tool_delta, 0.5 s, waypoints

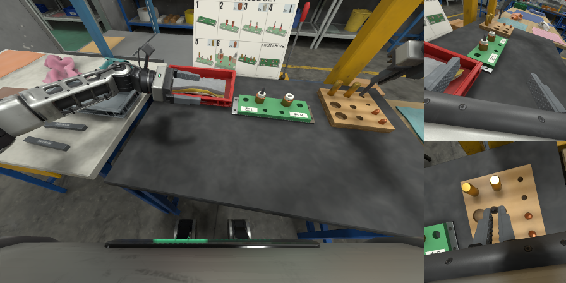R 525 252 413, 9 88 46, 98 0 -18, 11. L -50 267 392, 98 21 7, 7 0 -100, 110. Base. Head 0 55. Camera 1205, 0 82 57, 100 0 0

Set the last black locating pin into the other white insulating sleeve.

R473298482500500500496 L500500500 B500500500
